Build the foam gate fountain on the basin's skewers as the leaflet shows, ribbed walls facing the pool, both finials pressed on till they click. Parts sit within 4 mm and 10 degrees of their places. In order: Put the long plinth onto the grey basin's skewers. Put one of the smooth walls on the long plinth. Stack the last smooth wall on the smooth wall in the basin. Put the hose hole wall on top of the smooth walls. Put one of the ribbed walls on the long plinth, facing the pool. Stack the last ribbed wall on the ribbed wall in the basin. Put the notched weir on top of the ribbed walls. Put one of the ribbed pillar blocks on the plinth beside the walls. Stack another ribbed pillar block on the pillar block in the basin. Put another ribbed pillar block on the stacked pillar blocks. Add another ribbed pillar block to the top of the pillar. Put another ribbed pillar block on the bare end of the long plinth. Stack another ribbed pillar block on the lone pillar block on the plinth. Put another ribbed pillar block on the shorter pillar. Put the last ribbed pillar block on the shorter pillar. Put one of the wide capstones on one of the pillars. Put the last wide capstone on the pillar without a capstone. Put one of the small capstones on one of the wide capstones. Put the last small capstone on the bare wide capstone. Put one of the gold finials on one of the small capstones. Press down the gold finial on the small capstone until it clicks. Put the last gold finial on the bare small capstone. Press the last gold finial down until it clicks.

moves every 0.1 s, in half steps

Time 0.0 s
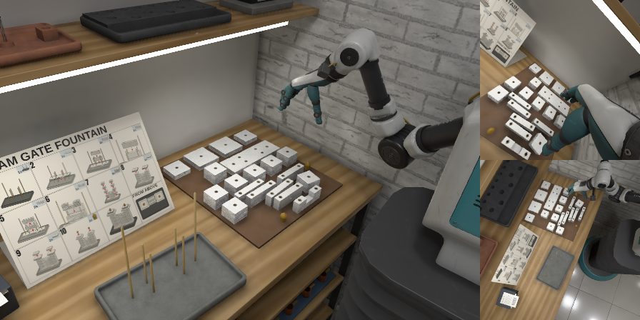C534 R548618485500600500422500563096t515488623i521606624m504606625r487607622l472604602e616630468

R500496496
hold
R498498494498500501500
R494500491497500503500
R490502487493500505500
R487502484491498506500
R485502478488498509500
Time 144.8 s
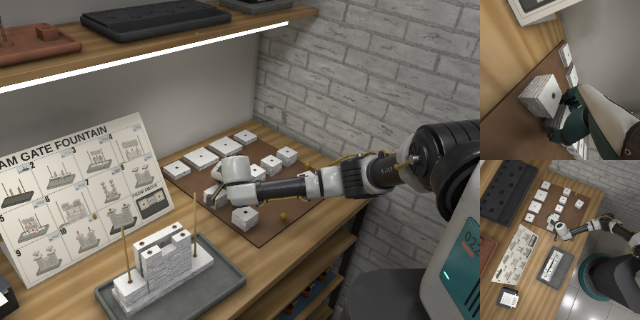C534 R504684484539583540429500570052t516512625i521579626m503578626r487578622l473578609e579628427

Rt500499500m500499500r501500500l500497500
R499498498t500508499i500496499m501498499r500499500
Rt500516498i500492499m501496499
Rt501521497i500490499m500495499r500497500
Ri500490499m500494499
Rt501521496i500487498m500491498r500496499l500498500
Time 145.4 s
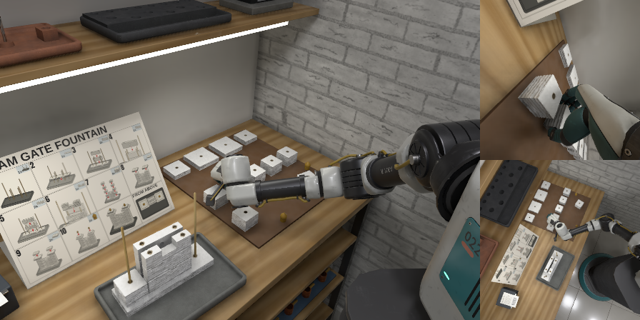C534 R503685484540583540429500570049t516514625i521578626m504578625r487578622l473575609e579628427

R501494497
R501484497l500498500
R500472500i500488498
R500458500
R501448497
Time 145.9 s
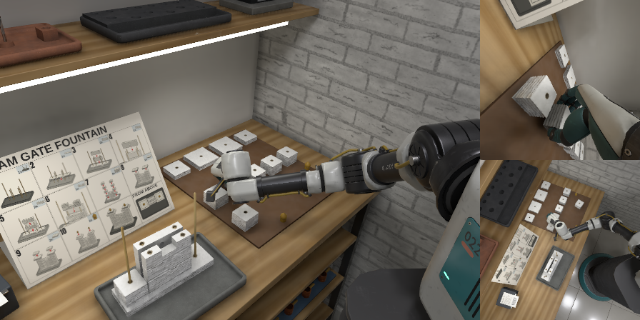C534 R503680485539583540429500570049t516514624i521577625m504577625r487577621l473573609e580625430

R501444497
R499448498
R499466498
hold
hold
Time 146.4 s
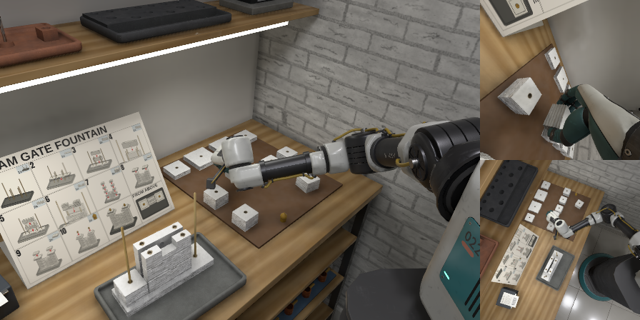C534 R503671484539583540429500570048t516514624i521577625m504577625r487577621l473573609e581616437

hold
R485478474496500501500
R469458448493502505500
R451440425491502506500t499521497m500493499r501497500
R446436416489502504500
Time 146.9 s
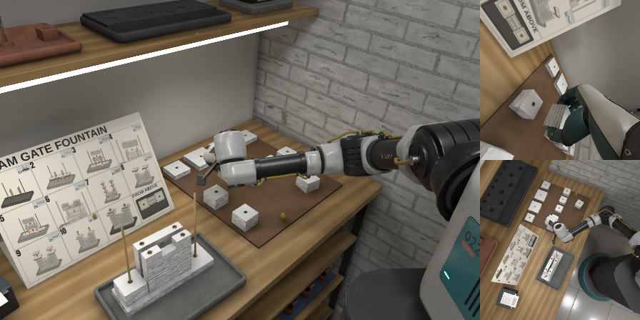C534 R497663473537586535430502571049t516514624i521577625m504577625r488577621l473573609e578618436

R441434409491502504500
R442438407493502503500
R440440403494500502500
R442442402496500501500
R442444400
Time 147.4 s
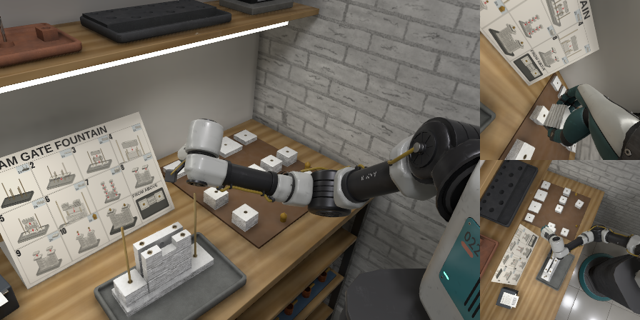C534 R482648449535589530430504571049t515514624i521577625m504577626r488577622l473573609e558633417

R441446399
R441448399501500497500
R443450398503500497500
R445452399505500496500
R446452396505502496500
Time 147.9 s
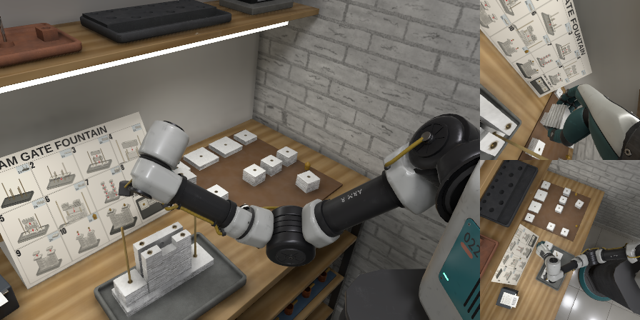C534 R467635423537587532430504572049t515514624i521577625m504577626r488577622l473573609e533636386

R446454396505502496500
R446456396505502496500
R443458393505500496500
R444464395507500497500
R445474397507502497500
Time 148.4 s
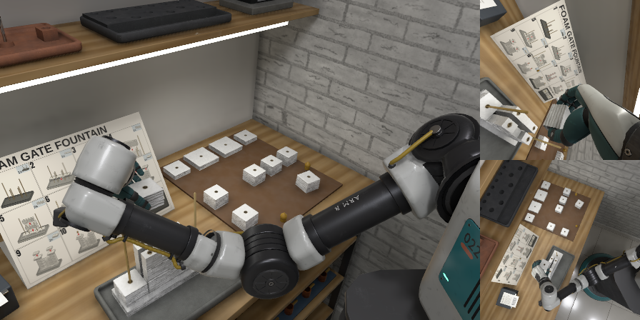C534 R453625396541584536431502573049t515514624i521577625m504577626r488577622l473573609e519624359

R450484406506502498500
R463492427504500499500
R476500449
R490502474503500501500
hold
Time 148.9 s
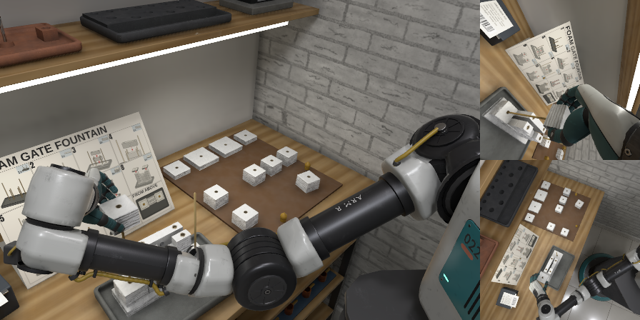C534 R446625382542582538432500573049t515514624i521577625m504577626r488577622l473573609e515616348

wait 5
R504496499
hold
hold
hold
R503500497t501521496
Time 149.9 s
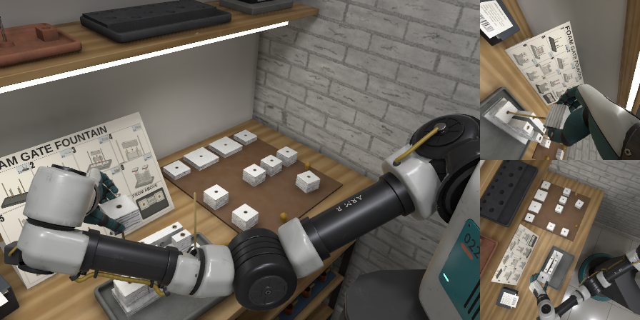C534 R446625382542582538432500573049t515514624i521577625m504577626r488577622l473573609e515616348

R502508495499500498500
R502516495
R503520497
R504522499
R502522499
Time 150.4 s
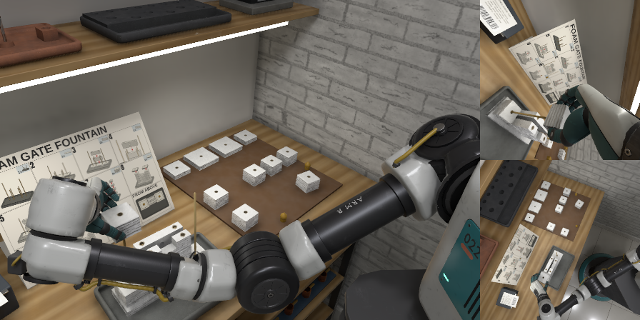C534 R446630381542582538432501573049t516514624i521577625m504577626r488577622l473573609e516618348

R501532497
R501548497
R503562497
R504568499
R504560499
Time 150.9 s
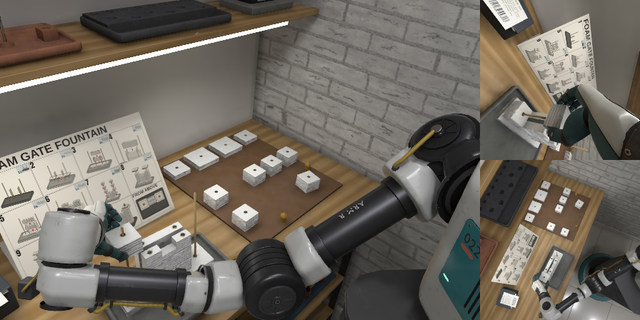C534 R446645381543582538432501573049t516514624i521577625m504577626r488577622l473573609e519622348

R504552499
R501548497
R501550497
R501558497
R504564499
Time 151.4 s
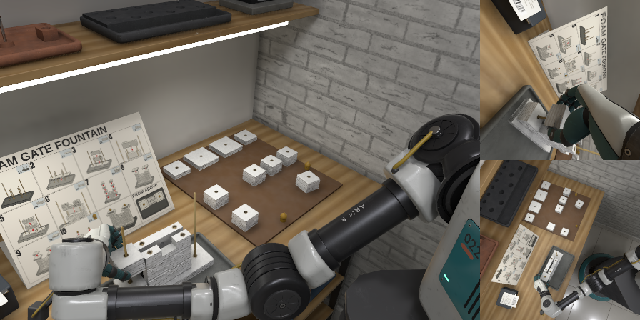C534 R446659381543582538432501573049t516514624i521577625m504577626r488577622l473573609e521625349

R504562499
R501550497
R501532497
hold
hold
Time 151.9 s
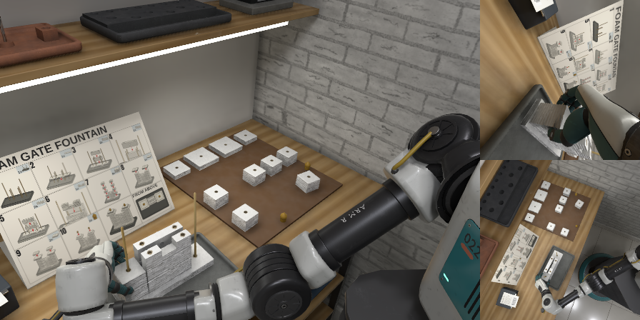C534 R446669381542582538432501573049t516514624i521577625m504577626r488577622l473573609e522626350

R504498499
hold
Rt500511499i500494499m500496499r500499500
Rt501500500i500500501m500499500r500500501
Rt500498500i500502500m500502500r500502500l500502500
Rt500496500i500504500m500504500r500504500l500505500
Rt500491500i500510500m500511500r500511499l500514500
Rt499489500i500512500m500513500r500512500l501514500
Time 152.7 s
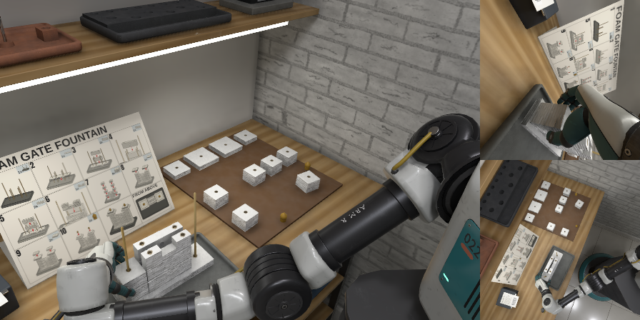C534 R446669381542582538432501573060t516508624i521583626m503583626r488583622l473580610e522627350

Rt499494500i500508500m500509500l501510499
Rm501503500
R505482502t500505500i500499500m501498499r500498500l499501500
R514458509t500511500i500496500m500496499
R516434513499498498500t500504500i500499500m500499500
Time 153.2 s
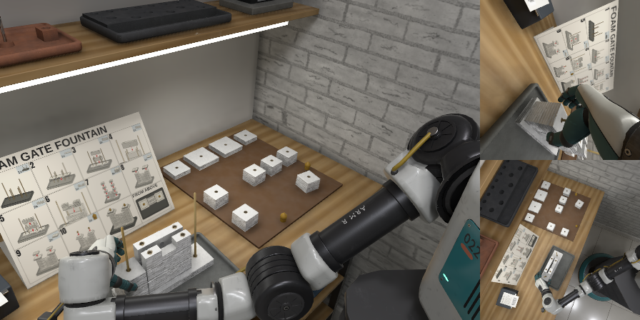C534 R448664383542582538432502573065t515509624i521588626m504589625r488589622l472590609e523628350

R510418513500496494500t500510500i500495500m500497500
R512406521499494492500t500496500i500499500m500499500
R533402534494492496500t500496500
R551418559488492498500
R561446585486494501500
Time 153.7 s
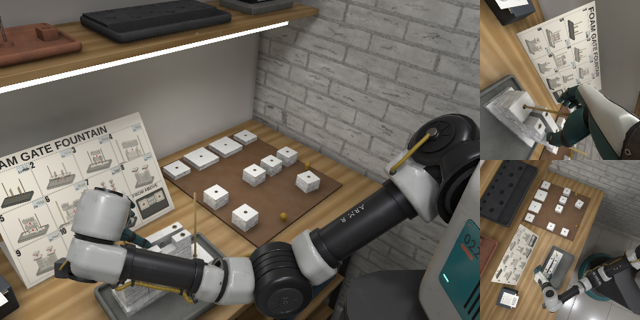C534 R455643393543583536427508568066t515507624i521587626m504588625r488589622l472590609e524630354

R559478606486496501500
R552496615487498501500
R545508615489500500500
R544514612491502499500
R551516609494502500500
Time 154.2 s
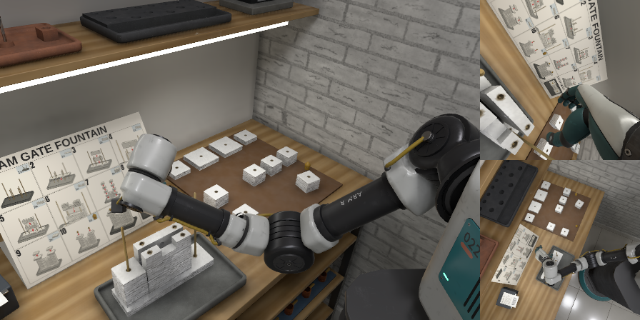C534 R467645423542586527427515566066t515506624i521587626m504588625r488589622l472590609e532636381

R557516607496502500500
R565520606497502499500
R565520601501502497500
R567522600503502497500
R567524599503502497500
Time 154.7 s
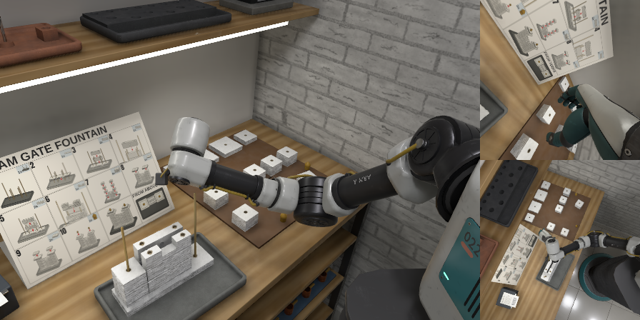C534 R481650447544586526428517567066t515506624i521587626m504588625r488589622l472590609e550634411

R568528598505502496500
R569532593509502496500
R570536591515502494500
R569540589517502495500
R568544587520502496500
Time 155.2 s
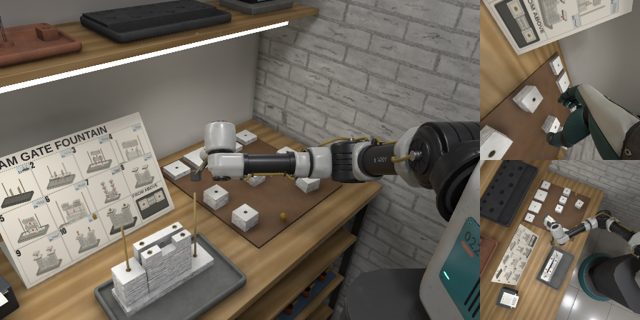C534 R499661475549580534430513570066t515506624i521587626m504588625r488589622l472590609e572621433

R570546584520500496500
R573546583520498496500
R573542583519498499500
R565536573517498500500
R552528555513498501500
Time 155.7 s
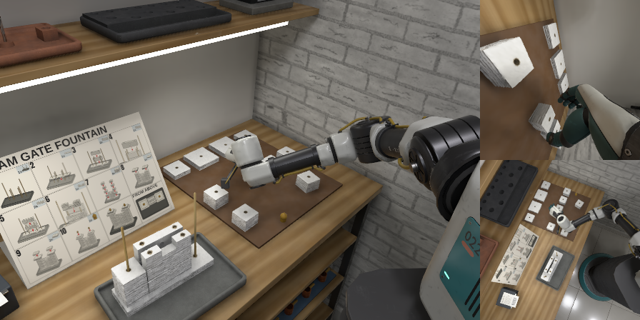C534 R517672497549573547429502571066t515506624i521587626m504588625r488589622l472590609e585610440

R535516534509498501500
R516504513
hold
hold
hold
hold
